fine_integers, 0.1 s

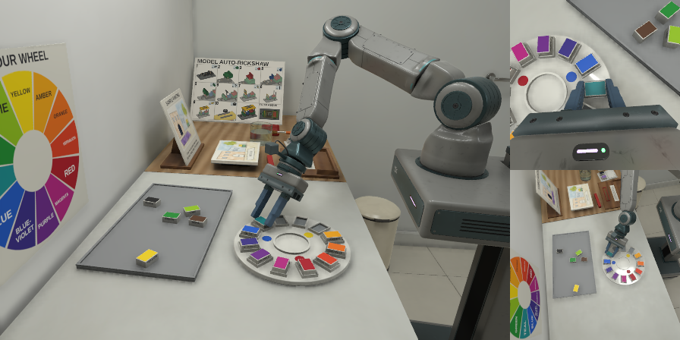R 506 163 36, 40 48 -78, 78 -63 1, 36. Base. Camera 421 924 463, 13 -92 -37, -99 -16 4
50604,16312,3589,-24601,-11796,-8648,3629,0,0,0

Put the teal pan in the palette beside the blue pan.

50611,16310,3581,-24596,-11787,-8633,4706,7,0,-1
